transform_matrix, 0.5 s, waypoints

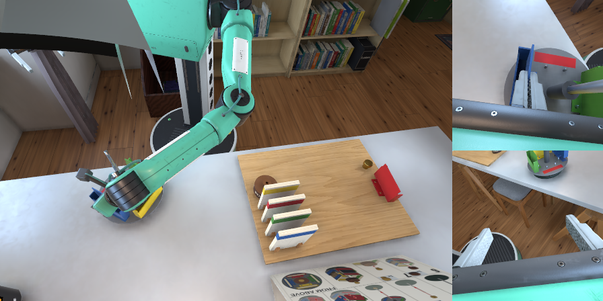R 383 -367 257, 34 79 -51, 91 -41 -4, 110. L 756 37 129, -14 -63 -76, -98 21 0, 2. Base. Camera 981 427 790, -58 -12 -80, -25 97 3
right matrix: 0.241 0.910 0.337 0.383 0.451 -0.412 0.792 -0.367 0.859 -0.039 -0.510 0.257; gripper: 0.110
left matrix: -0.163 -0.977 -0.138 0.756 -0.745 0.214 -0.631 0.037 0.646 -0.001 -0.763 0.129; gripper: 0.002
base: 0.000 0.000 0.000

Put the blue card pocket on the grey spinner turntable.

right matrix: 0.240 0.910 0.337 0.382 0.452 -0.412 0.791 -0.367 0.859 -0.037 -0.510 0.257
left matrix: -0.163 -0.977 -0.138 0.757 -0.746 0.213 -0.631 0.037 0.646 0.000 -0.763 0.116; gripper: 0.000
